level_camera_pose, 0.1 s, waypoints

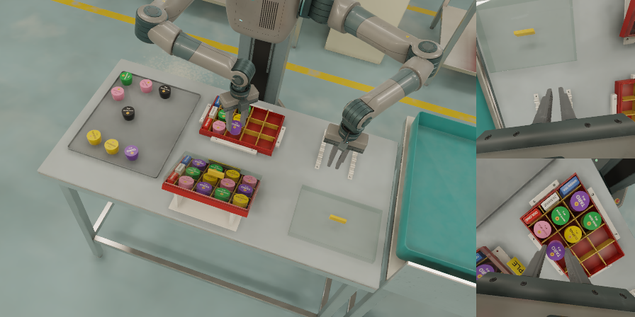R 92 1203 1002, 0 100 0, 89 0 45, 46. L 429 1175 830, 0 100 0, -95 0 31, 17. Base. Camera 1277, 7 81 58, 100 -8 0
R523801501500600500589500545046 L607794457500600500405500531017 B500500500

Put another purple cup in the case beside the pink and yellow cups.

R523806501500600500589500545044
